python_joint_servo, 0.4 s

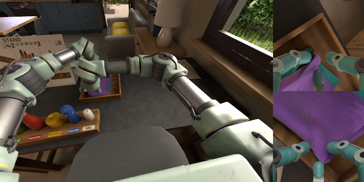R joints 87 -2 -89 89 -148 89 73, 542 176 54, 46 29 -84, -89 15 -43, 30, tips 0 -23 147, 20 12 147, -20 12 147. L joints 89 19 -91 57 -139 78 21, 766 175 52, 55 7 -83, 84 -6 55, 26, tips 0 21 147, 18 -11 147, -18 -11 147. Torso joints 245. Base. Head -10 48. Camera 105 -12 478, 65 -12 -75, -17 -98 0
right.servo_j([1.517, -0.043, -1.547, 1.547, -2.589, 1.561, 1.270])
right.gripper.move(0.030)
right.move_thumb(0.000, -0.023, 0.147)
right.move_index(0.020, 0.012, 0.147)
right.move_middle(-0.020, 0.012, 0.147)
left.servo_j([1.547, 0.328, -1.585, 1.001, -2.419, 1.355, 0.363])
left.gripper.move(0.026)
left.move_thumb(0.000, 0.021, 0.147)
left.move_index(0.018, -0.011, 0.147)
left.move_middle(-0.018, -0.011, 0.147)
torso.move(0.245)
base.move(0.000, 0.000, 0.000)
head.move(-0.174, 0.839)

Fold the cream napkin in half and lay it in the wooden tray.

right.servo_j([1.521, -0.037, -1.545, 1.553, -2.585, 1.564, 1.267])
left.servo_j([1.552, 0.327, -1.586, 1.007, -2.420, 1.361, 0.366])
left.gripper.move(0.027)
left.move_index(0.019, -0.011, 0.147)
left.move_middle(-0.019, -0.011, 0.146)
head.move(-0.176, 0.839)
